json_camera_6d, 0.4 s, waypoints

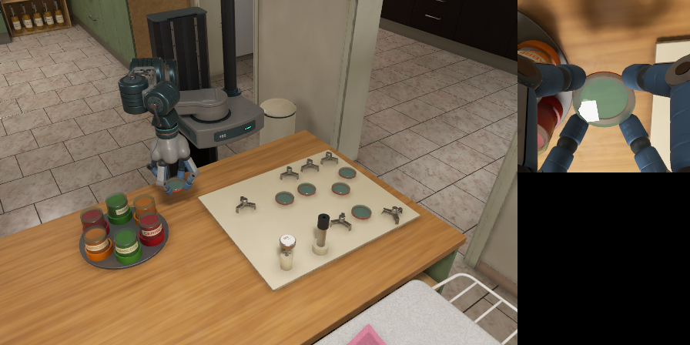R -238 28 1220, 0 81 58, 95 17 -25, 52, tips 0 -35 156, 35 0 157, 0 36 157, -35 0 157. Base. Camera 847, 0 -81 -58
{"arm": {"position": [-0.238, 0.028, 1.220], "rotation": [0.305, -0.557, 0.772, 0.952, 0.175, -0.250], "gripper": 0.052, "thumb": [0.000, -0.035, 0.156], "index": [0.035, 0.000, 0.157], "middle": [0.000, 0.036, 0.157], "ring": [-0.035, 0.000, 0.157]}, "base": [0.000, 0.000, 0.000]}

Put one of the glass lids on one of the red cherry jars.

{"arm": {"position": [-0.376, 0.050, 1.160], "rotation": [0.184, -0.570, 0.800, 0.983, 0.109, -0.148], "gripper": 0.037, "thumb": [0.000, -0.022, 0.152], "index": [0.014, 0.000, 0.148], "middle": [0.000, 0.015, 0.149], "ring": [-0.015, 0.000, 0.149]}, "base": [0.000, 0.000, 0.000]}
